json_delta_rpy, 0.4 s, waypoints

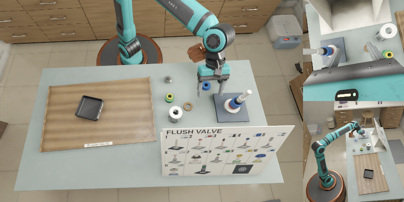R 774 -9 1035, 46 -30 -84, -54 -84 0, 78. Base. Camera 868 -363 1688, -31 20 -93, 61 80 -3

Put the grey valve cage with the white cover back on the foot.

{"arm": {"position": {"x": -34.6, "y": -143.9, "z": -25.6}, "rotation": {"roll": -0.2, "pitch": 0.1, "yaw": -0.3}}, "base": {"forward": 0.1, "left": 0.0, "turn_left": 0.0}}
